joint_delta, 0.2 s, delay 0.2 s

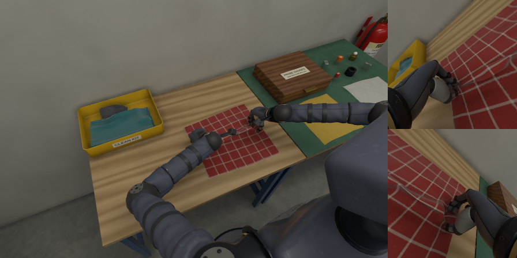R joints 59 55 -88 101 31 -50 67, 557 -256 15, 2 1 -100, 100 1 2, 32, tips 14 12 124, 24 59 125, 6 60 125, -10 40 66, -21 39 60. L joints 56 21 -84 91 20 -73 79, 562 24 14, 3 -1 -100, -100 0 -3, 0, tips 15 -27 123, 22 -42 123, 5 -41 122, -10 -43 56, -22 -42 51. Torso joints 739. Base. Camera 79 267 875, 54 -23 -81, -41 -91 -1

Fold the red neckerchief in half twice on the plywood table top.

R493497498492490507505491t501501500i500491501m500492500r500500500l499500499 L497498497490496505501500t501492499i499502500m500502500r500500500l500500500 B500500500
